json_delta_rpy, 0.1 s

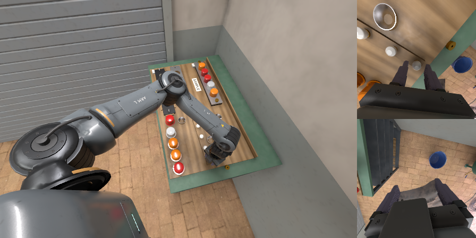R 363 -336 267, 0 0 -100, 0 -100 0, 94. L 439 92 66, 0 0 -100, 2 -100 0, 42. Base. Head 55 61. Camera 197 54 831, 27 40 -87, 82 -57 0

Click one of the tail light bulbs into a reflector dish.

{"left": {"position": {"x": -0.1, "y": 0.1, "z": -5.6}}}
